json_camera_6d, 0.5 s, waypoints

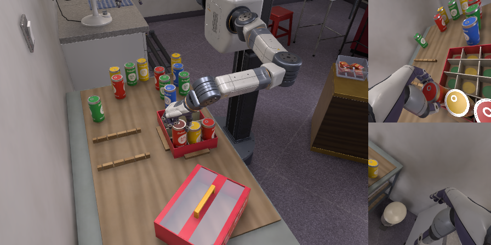R -286 -624 1496, 0 75 66, -94 23 -26, 96, tips 15 -12 123, 21 106 124, 4 106 125, -13 107 122, -28 104 102. L -19 14 1026, 1 75 66, 90 27 -33, 45, tips 17 -16 125, 24 -76 125, 6 -76 125, -10 -43 56, -22 -42 51. Camera 1649, 0 -75 -66
{"right": {"position": [-0.286, -0.624, 1.496], "rotation": [0.342, 0.618, -0.708, -0.940, 0.227, -0.255], "gripper": 0.096, "thumb": [0.015, -0.012, 0.123], "index": [0.021, 0.106, 0.124], "middle": [0.004, 0.106, 0.125], "ring": [-0.013, 0.107, 0.122], "little": [-0.028, 0.104, 0.102]}, "left": {"position": [-0.019, 0.014, 1.026], "rotation": [0.426, -0.601, 0.676, 0.905, 0.274, -0.326], "gripper": 0.045, "thumb": [0.017, -0.016, 0.125], "index": [0.024, -0.076, 0.125], "middle": [0.006, -0.076, 0.125], "ring": [-0.010, -0.043, 0.056], "little": [-0.022, -0.042, 0.051]}}

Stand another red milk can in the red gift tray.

{"right": {"position": [-0.286, -0.624, 1.496], "rotation": [0.341, 0.619, -0.708, -0.940, 0.227, -0.255], "gripper": 0.096, "thumb": [0.015, -0.012, 0.123], "index": [0.021, 0.106, 0.124], "middle": [0.004, 0.106, 0.125], "ring": [-0.013, 0.107, 0.122], "little": [-0.028, 0.104, 0.102]}, "left": {"position": [-0.019, 0.032, 1.042], "rotation": [0.426, -0.600, 0.677, 0.905, 0.275, -0.326], "gripper": 0.030, "thumb": [0.017, -0.036, 0.121], "index": [0.023, -0.066, 0.123], "middle": [0.006, -0.067, 0.122], "ring": [-0.010, -0.043, 0.056], "little": [-0.021, -0.041, 0.052]}}
